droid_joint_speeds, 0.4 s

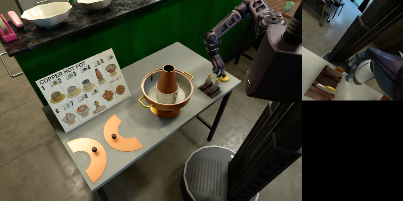R joints 80 88 -120 122 104 -67 -114, 201 -295 916, 1 -2 -100, -74 67 -2, 22, tips 12 22 105, 20 57 106, 6 57 105, -8 34 56, -18 33 50. Torso joints 758. Base. Camera 328 667 1694, 17 -64 -75, -97 -26 0

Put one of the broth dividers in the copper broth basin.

[-0.07, -0.03, -0.04, 0.04, -0.10, -0.01, -0.12, 0.72, 0.000, 0.000, 0.000, 0.000, 0.000, 0.000, 0.000, 0.000, 0.000, 0.000, 0.000, 0.000, 0.000, 0.000, 0.000, 0.000, 0.000, 0.000, 0.000]
